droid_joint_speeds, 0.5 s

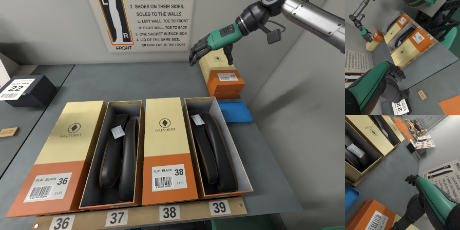R joints 99 50 -78 80 114 -70 -67, 610 -191 136, 23 1 -97, 2 100 2, 96, tips 15 -28 115, 21 121 115, 4 121 116, -13 121 113, -28 118 91. L joints 68 99 -28 99 121 -105 -76, 369 467 262, 12 28 -95, -8 96 27, 30, tips 15 -24 124, 21 -69 125, 4 -69 125, -12 -70 121, -28 -72 109. Torso joints 175. Base. Head -5 41. Camera 174 -7 409, 60 -6 -80, -8 -100 2

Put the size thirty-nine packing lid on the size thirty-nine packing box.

[-0.03, -0.33, 0.10, -1.04, 0.03, -0.33, -0.67, 0.00, 0.000, 0.000, 0.000, 0.000, 0.000, 0.000, 0.000, 0.000, 0.000, 0.000, 0.000, 0.000, 0.000, 0.000, 0.000, 0.00, 0.00, 0.00, 0.00, 0.00, 0.00, 0.00, 0.68, 0.000, 0.000, 0.000, 0.000, 0.000, 0.000, 0.000, 0.000, 0.000, 0.000, 0.000, 0.000, 0.000, 0.000, 0.000, -0.001, 0.000, 0.000, 0.000, 0.00, 0.00]
